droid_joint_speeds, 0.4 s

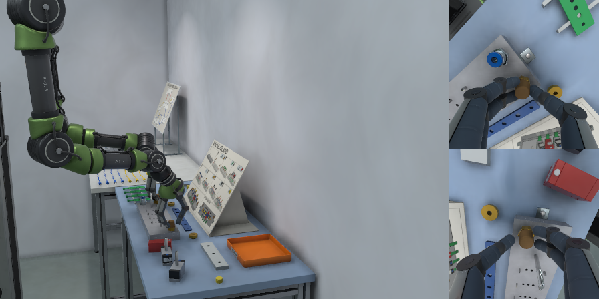R joints -25 -4 85 -10 -42 -165, 462 -61 863, 0 -1 -100, -97 -25 0, 27, tips 0 -22 145, 12 22 147, -12 22 147. L joints -3 -6 87 -35 -58 -117, 459 257 860, -1 -1 -100, 68 73 -1, 12, tips 0 15 144, 12 -15 146, -12 -14 145. Torso joints 812. Base. Camera 172 -1632 1453, 29 94 -21, 96 -29 0

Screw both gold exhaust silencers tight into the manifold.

[0.00, 0.00, 0.00, 0.00, 0.00, 0.00, 0.78, 0.000, 0.000, 0.000, 0.000, 0.000, 0.000, 0.000, 0.000, 0.000, 0.21, -0.08, 0.07, 0.95, 0.47, -1.67, 1.00, 0.000, -0.001, 0.002, 0.000, 0.000, 0.000, 0.000, 0.000, 0.000, 0.000, 0.000, 0.000, 0.000]
